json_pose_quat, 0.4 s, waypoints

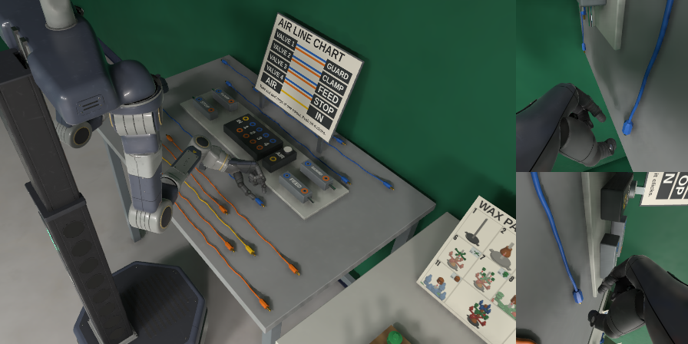R 413 -234 895, -1 -82 -57, 100 -1 0, 16, tips 15 25 124, 15 68 125, 6 44 74, -10 40 66, -21 39 59. L 415 464 896, 1 82 -58, -100 1 0, 16, tips 15 -25 124, 15 -68 125, 6 -43 74, -10 -40 66, -21 -39 60. Base. Camera -221 -1030 1980, 45 56 -70, 79 -61 1
{"right": {"position": [0.413, -0.234, 0.895], "rotation": [0.324, 0.629, 0.625, -0.328], "gripper": 0.016, "thumb": [0.015, 0.025, 0.124], "index": [0.015, 0.068, 0.125], "middle": [0.006, 0.044, 0.074], "ring": [-0.010, 0.040, 0.066], "little": [-0.021, 0.039, 0.059]}, "left": {"position": [0.415, 0.464, 0.896], "rotation": [0.327, -0.627, 0.630, 0.322], "gripper": 0.016, "thumb": [0.015, -0.025, 0.124], "index": [0.015, -0.068, 0.125], "middle": [0.006, -0.043, 0.074], "ring": [-0.010, -0.040, 0.066], "little": [-0.021, -0.039, 0.060]}, "base": [0.000, 0.000, 0.000]}

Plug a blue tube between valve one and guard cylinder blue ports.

{"right": {"position": [0.413, -0.231, 0.859], "rotation": [0.326, 0.626, 0.628, -0.328], "gripper": 0.015, "index": [0.015, 0.069, 0.125], "middle": [0.006, 0.043, 0.075], "little": [-0.021, 0.039, 0.060]}, "left": {"position": [0.413, 0.464, 0.861], "rotation": [0.330, -0.624, 0.628, 0.327]}}
